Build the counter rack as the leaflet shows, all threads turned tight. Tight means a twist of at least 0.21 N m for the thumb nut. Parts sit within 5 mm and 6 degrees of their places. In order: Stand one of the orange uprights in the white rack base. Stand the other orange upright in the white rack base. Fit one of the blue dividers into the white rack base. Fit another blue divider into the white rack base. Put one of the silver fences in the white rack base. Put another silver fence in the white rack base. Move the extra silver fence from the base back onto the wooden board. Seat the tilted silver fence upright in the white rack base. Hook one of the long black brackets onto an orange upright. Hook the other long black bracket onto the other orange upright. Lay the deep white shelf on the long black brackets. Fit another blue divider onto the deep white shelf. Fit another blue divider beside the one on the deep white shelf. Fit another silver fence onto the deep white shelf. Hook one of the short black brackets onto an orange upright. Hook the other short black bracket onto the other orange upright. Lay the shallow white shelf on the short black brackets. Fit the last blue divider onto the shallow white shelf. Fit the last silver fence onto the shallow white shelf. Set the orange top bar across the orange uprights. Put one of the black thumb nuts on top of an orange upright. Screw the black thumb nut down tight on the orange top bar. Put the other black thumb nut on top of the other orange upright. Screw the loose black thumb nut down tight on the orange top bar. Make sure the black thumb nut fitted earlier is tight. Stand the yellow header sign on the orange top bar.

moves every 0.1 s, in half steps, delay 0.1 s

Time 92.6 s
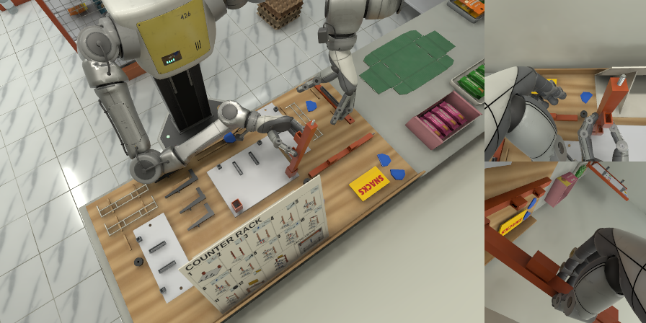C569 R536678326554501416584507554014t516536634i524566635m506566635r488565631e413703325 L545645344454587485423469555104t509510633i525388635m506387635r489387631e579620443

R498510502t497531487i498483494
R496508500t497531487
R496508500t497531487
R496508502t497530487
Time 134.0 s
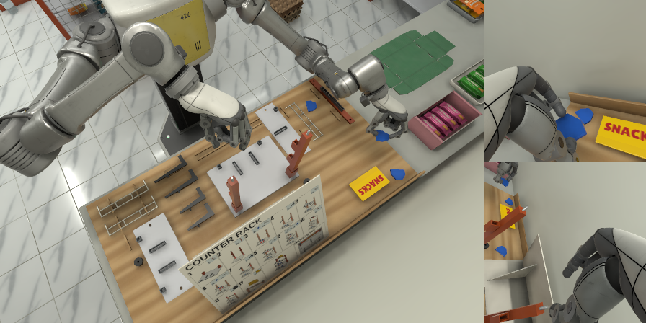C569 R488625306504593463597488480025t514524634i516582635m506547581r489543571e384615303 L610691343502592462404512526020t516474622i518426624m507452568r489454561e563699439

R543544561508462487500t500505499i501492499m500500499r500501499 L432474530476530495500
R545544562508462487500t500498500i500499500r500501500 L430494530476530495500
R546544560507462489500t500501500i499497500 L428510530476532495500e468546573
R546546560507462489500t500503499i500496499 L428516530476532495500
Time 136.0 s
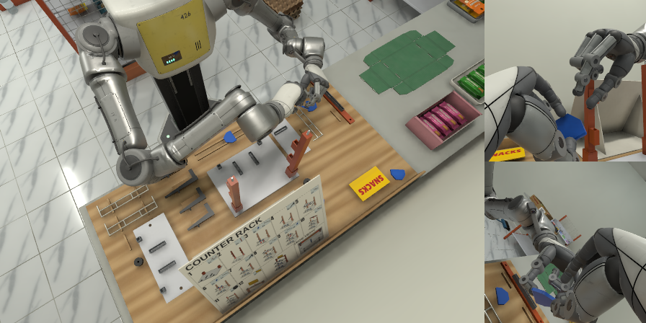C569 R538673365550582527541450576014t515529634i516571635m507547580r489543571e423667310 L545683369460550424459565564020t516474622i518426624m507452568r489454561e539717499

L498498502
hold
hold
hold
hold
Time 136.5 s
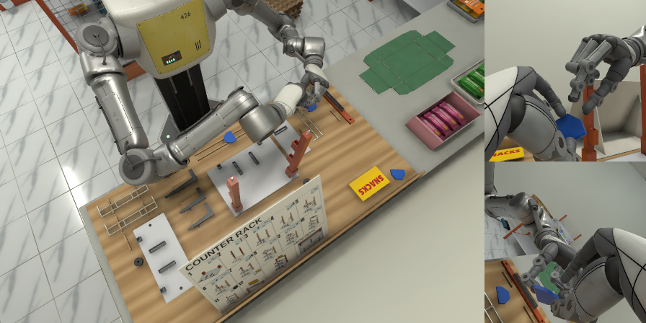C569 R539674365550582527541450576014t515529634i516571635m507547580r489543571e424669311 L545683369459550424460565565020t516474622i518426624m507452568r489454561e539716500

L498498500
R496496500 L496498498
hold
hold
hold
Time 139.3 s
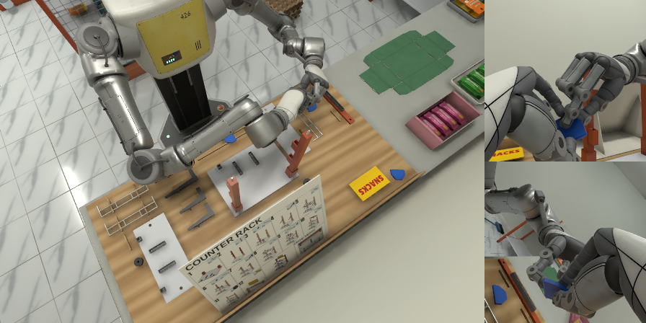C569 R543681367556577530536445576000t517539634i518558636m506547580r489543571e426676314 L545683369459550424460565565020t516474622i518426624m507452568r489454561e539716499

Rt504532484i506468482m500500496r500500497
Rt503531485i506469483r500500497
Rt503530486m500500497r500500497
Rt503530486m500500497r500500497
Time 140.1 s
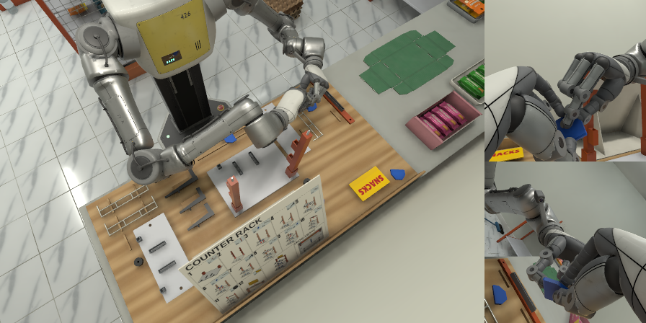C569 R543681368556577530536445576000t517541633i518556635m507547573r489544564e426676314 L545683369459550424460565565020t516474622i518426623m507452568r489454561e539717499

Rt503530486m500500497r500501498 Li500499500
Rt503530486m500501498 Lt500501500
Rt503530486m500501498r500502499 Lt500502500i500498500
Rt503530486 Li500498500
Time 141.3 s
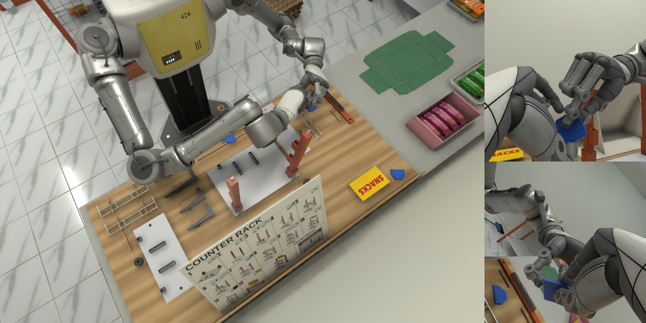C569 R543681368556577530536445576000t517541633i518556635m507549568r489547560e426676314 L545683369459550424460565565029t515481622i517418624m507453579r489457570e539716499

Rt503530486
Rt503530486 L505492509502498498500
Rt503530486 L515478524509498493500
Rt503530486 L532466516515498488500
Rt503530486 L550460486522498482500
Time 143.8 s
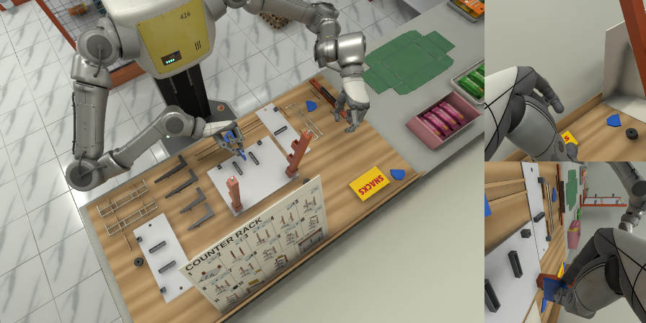C569 R492696335555562444575491565000t517541633i518556635m507549568r489547560e368696318 L573680347488589456474540588029t515481622i517418624m507453580r489457571e573684472

R494564499480516498500t503530486
R500550502488510499500t503530486
R500532502494504501500t503530486
Rt503530486
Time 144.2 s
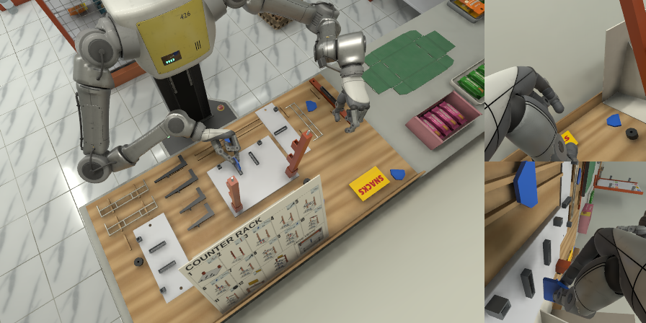C569 R487710332547550428584500555000t517541633i518556635m507549568r489547560e366710330 L573680348488589456474540588029t515481622i517418624m507453580r489457571e573684472

Rt503530486
Rt503530486
Rt503530486
Rt503530486e499490490
Rt503530486e500462464
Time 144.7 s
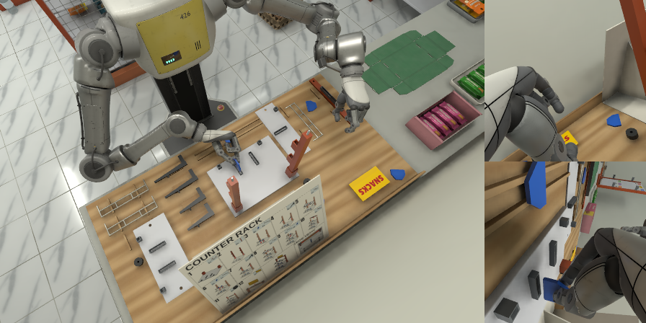C569 R488712332547550427584501555000t517541633i518556635m507549568r489547560e366711330 L573680347488589456474540588029t515481622i517418624m507453580r489457571e573684472

Rt503530486e501434442
Rt503530486e505422436
Rt503530486e509420441
Rt503530486e514418445
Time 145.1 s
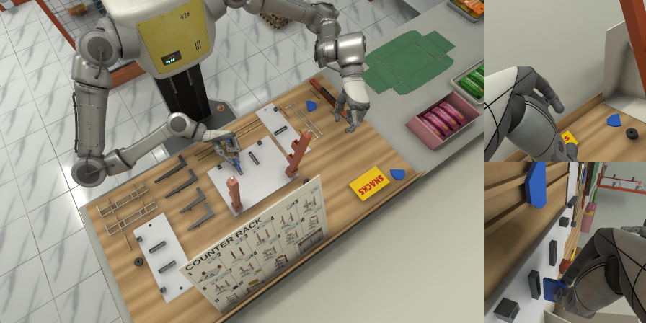C569 R488712332547550427584501554000t517541633i518556635m507549568r489547560e366700321 L573681347489589456474540588029t515481622i517418624m507453580r489457571e573684472

R498498500500500500500t503530486e515428455
Rt503530486e509458475
Rt503530486
Rt503530486
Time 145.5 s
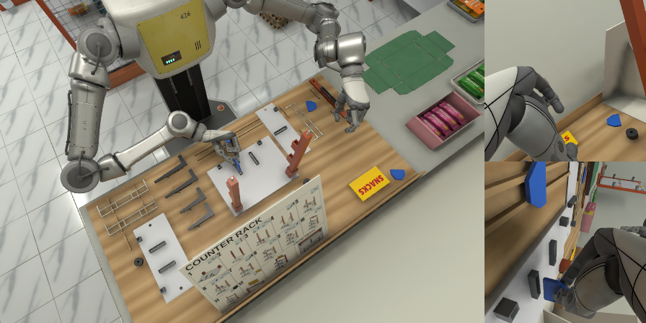C569 R488712332547549427584501554000t517541633i518556635m507549568r489547560e369687312 L573681347489589456474540588029t515481622i517418624m507453580r489457571e573684472

Rt503530486
Rt503530486
R498502500502500496500t503530486
R498506498505498491500t503530486
R498508498505496491500t503530486
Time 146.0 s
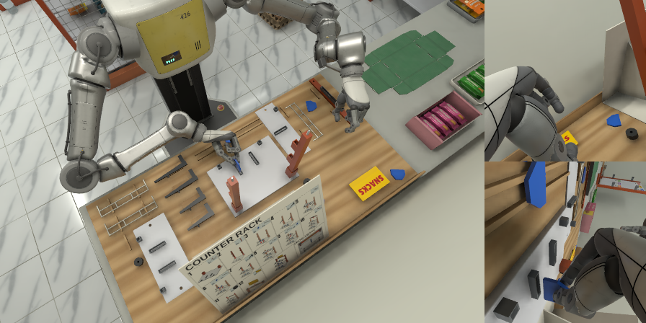C569 R488712332547550427584500554000t517541633i518556635m507549568r489547560e368687312 L573680347488589456474540588029t515481622i517418624m507453580r489457571e573684472

R498508500503498494500t503530486
R498508502t503530486
R498508502t503530486
R498508502t503530486
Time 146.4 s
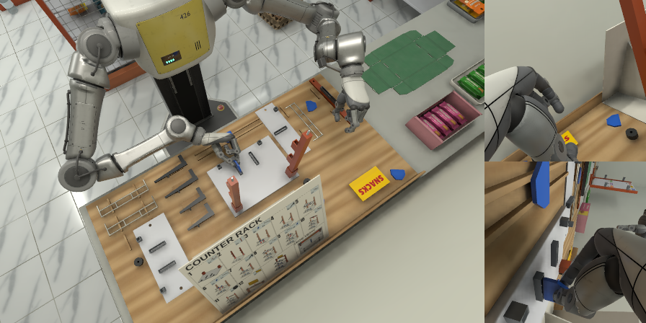C569 R488714332550549429583495555000t517541633i518556635m507549568r489547560e365689315 L573680347489589456474540588029t515481622i517418624m507453580r489457571e573684472

R498508502t503530486
R498508502t503530486
R498508500t503530486
R498506500t503530486
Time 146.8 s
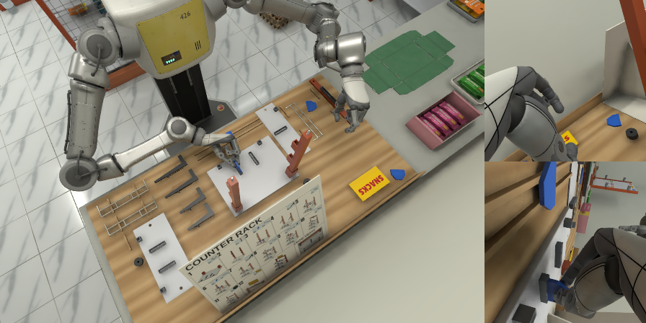C569 R488716332550549429583495555000t517541633i518556635m507549568r489547560e364691316 L573680347488589456474540588029t515481622i517418624m507453580r489457571e573684472

Rt503530486
Rt503530486
Rt503530486
Rt503530486
Rt502519493i503481491
Rt500503499i500497499
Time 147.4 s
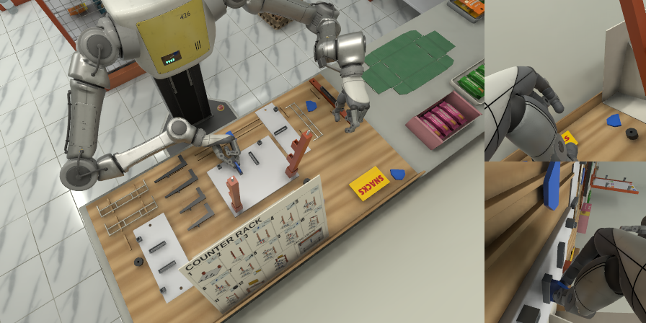C569 R488717332550549429583495555000t517541633i518556635m507549568r489547560e364691316 L573680347488589456474540588029t515481622i517418624m507453580r489457571e573684472

Rt500499500i499500500
Ri499500500
Rt500499500i500500499
Ri500501499
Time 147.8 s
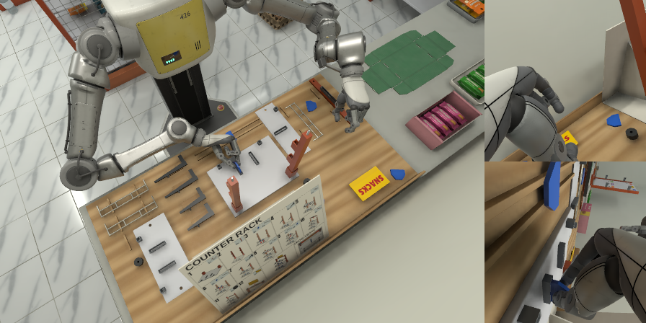C569 R488717332550549429583495555000t517539634i518558636m507549568r489547560e364692316 L573680347488589456474540588029t515481622i517418624m507453580r489457571e573684472

Rt499497499i499504499
Rt499492500i499511500m500501503r500498504
Rt498489500i498514500m500498507r500497507
Rt499493501i499510501m500496507r500497507
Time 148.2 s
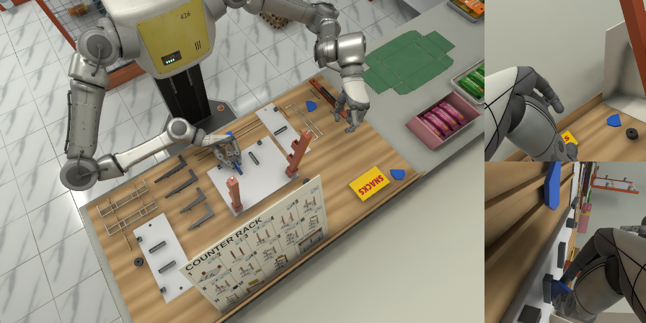C569 R488717332550549429583495555007t516534633i517565635m507549569r489545563e364692316 L573680347488589456474540588029t515481622i517418624m507453580r489457571e573684472

Rm500499507r500499506
Rr500500504
Rt500501500i500499500m500501504r500500503
hold
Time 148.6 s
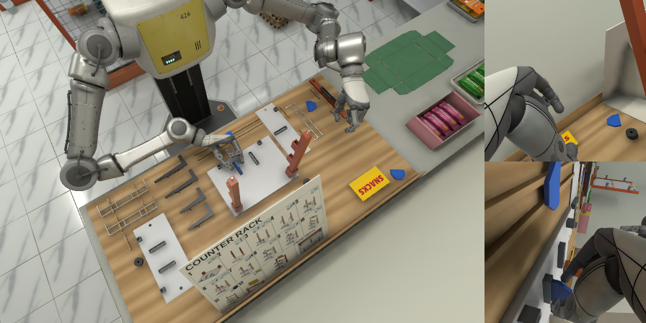C569 R488717332550549429583495555015t515529634i517573636m507547577r489544570e364691316 L573680347488589456474540588029t515481622i517418624m507453580r489457571e573684472

Rm500500502
hold
hold
hold
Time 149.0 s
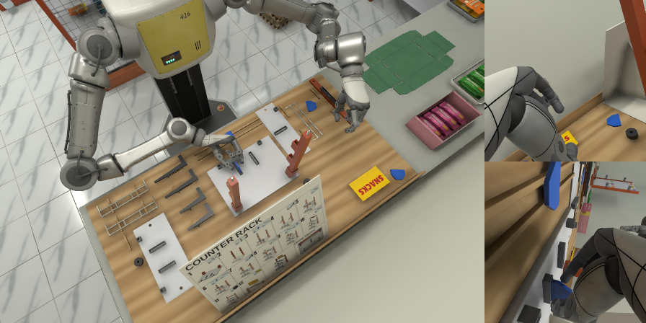C569 R488717332550549429583495555014t515530634i517572636m507547580r489543571e364691316 L573680347488589456474540588029t515481622i517418624m507453580r489457571e573684472

hold
R500500502
hold
hold
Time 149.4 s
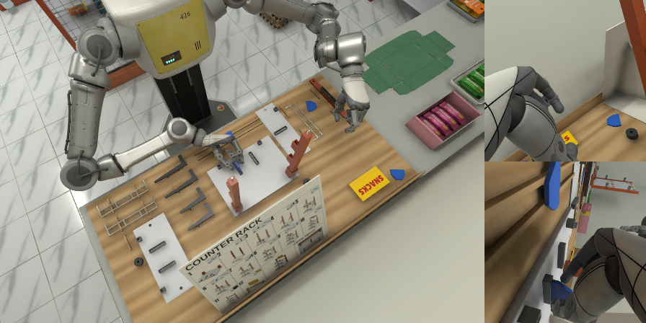C569 R488718332550549429583495555014t515530634i517572636m507547580r489543571e364692316 L573680347489589456474540588029t515481622i517418624m507453580r489457571e573684472

hold
hold
Li500499501
Lt499503504i499494506
Lt497513510i499483511
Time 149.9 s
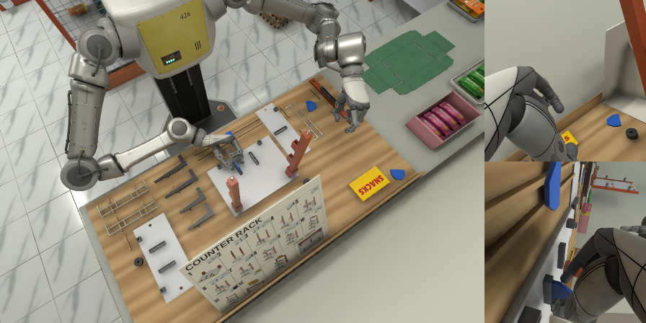C569 R488718332550549429583495555014t515530634i517572636m507547580r489543571e364692316 L573680347488589456474540588030t515481623i517417624m507453580r489457571e573684472

Lt495523511i499477510
Lt496524506i501478504
hold
hold
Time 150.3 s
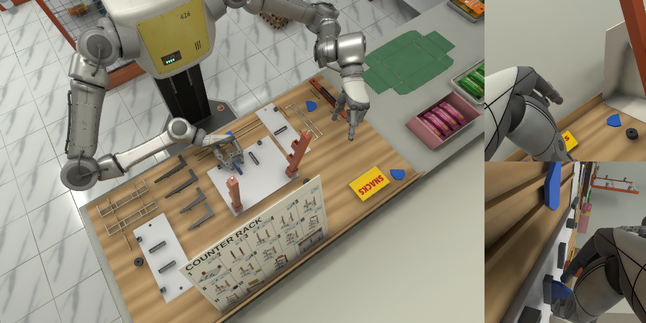C569 R488718332550549429583495555014t515530634i517572636m507547580r489543571e364692316 L573680347488589456474540588068t509505634i516390635m507453580r489457571e573684472

Lt499503499
hold
R493494507502502500500 L498490498500502502500t501496501i500503501
R484482520504506498500 L497472492502504504500t501492501i499506501e508486479
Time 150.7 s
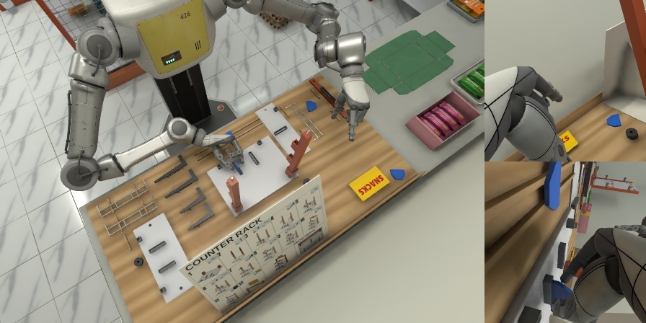C569 R488718332550549429583495555014t515530634i517572636m507547580r489543571e364692316 L573680347488589456475540588073t509510633i517388634m507453580r489457571e573684472

R471470523506512499500 L495468475505506507500t502489501i500509501
R462462502508522497500 L490494445511512513500t502489500i500510500
R457460473512530497500e484492498 L489524418514516518500t501491500i500510500
R458464447515534496500e480482496 L489544406516518520500t502491500i500510500
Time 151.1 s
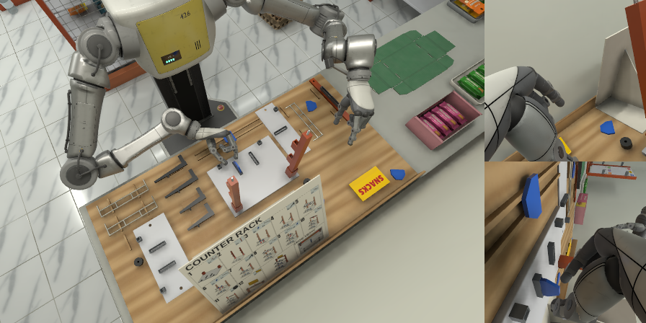C569 R482712335544552427588492547014t515530634i517572636m507547580r489543571e363693317 L572677342481590461477535591057t511498634i516398636m507453580r489457571e576680463

R463466433515536496500 L487552406516518520500t502490500i500510500
R466470428515536496500 L486558410516518520500t500500499i500501500
R468472428513536495500 L488560412516518518500t500495500i500505500m500500498r500500499
R468474424513536495500 L488564412516518518500t500501500i500502500m500500501r500500501
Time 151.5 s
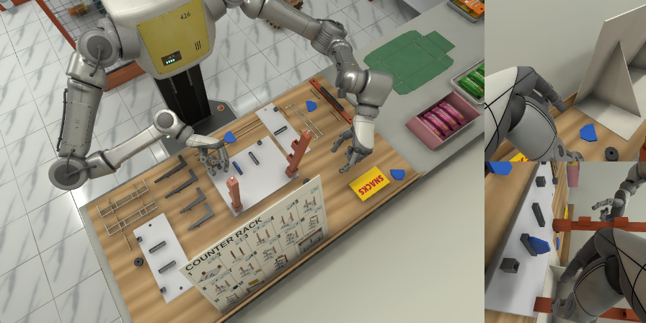C569 R473705319525561424597485519014t515530634i517572636m507547580r489543571e359689316 L569690320461589478487519597043t512489634i516408636m507453580r489457571e574679441

R469474422515538496500 L486566414516516518500t501496500i500504500m500500501
R469474422515538496500e493470487 L485566420514516518500t499500500i500501500m500500501r500500501
R466474426514536498500 L484564430514516518500t500495500i500505500m500500498r500500498
R464476425514536498500 L484562450513512514500t500501500i500502500m500500499r500500499
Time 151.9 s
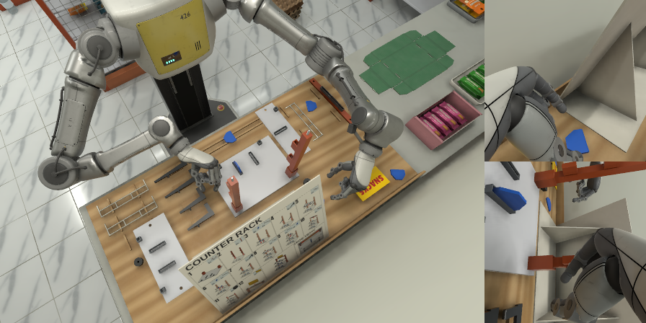C569 R467701305509568427598481494014t515530634i517572636m507547580r489543571e356684314 L566702305448585492497507600039t512487634i516412636m507453580r489457572e566677416

R462476425515536496500 L484556468509510509500m500500501
R462478427513536495500 L487544488506506505500t500501500i500499500m500500501r500500501
R462478427513536495500 L490528499t500498500
R462478427515536496500
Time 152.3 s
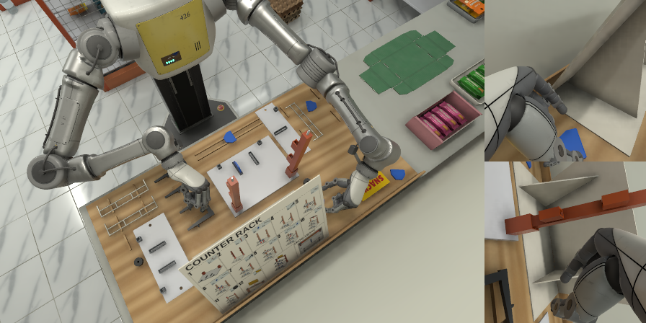C569 R458697288492576435593481467014t515530634i517572636m507547580r489543571e354678313 L562713297440580503505500600038t512487634i516414636m507453580r489457571e556672399

R460480427514536498500e499472490 L498502504
R456482427514536498500
R458482431512534497500
R463484439510530497500
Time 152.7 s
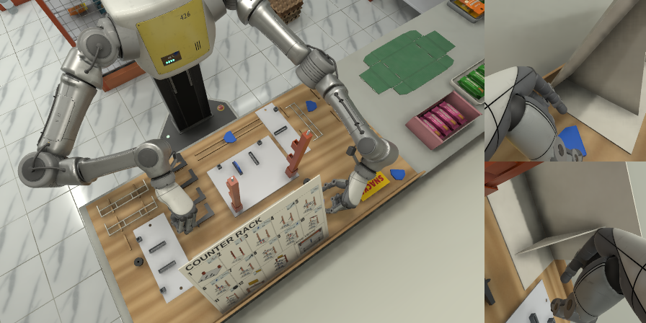C569 R447694271477584450578485439014t515530634i517572636m507547580r489543571e352672311 L562715297440580503505500600036t513485634i516414636m507453580r489457571e556673399

R469486450508524497500
R476490463504514498500
R483492476
R491494489
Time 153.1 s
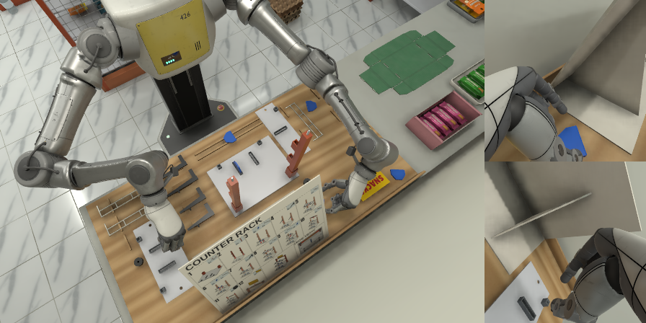C569 R441692261472587459568487428014t515530634i517572636m507547580r489543571e352670311 L562715297441580503505500600036t513485634i516414636m507453580r489457571e556673399

hold
R500498504500500500500 L500498504
hold
hold
hold
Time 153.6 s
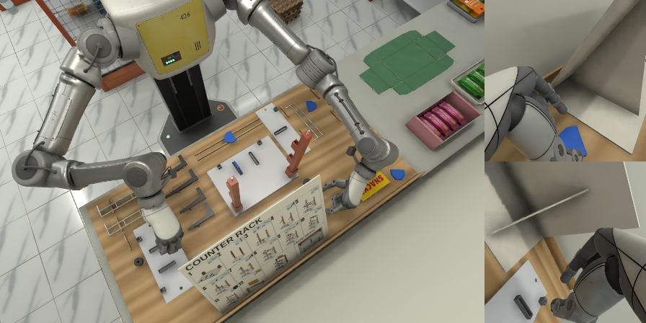C569 R440691260472587458568487428014t515530634i517572636m507547580r489543571e351669311 L562715297441580503505500600036t513485634i516414636m507453580r489457571e556673399

hold
R502498504 L499496508
hold
hold
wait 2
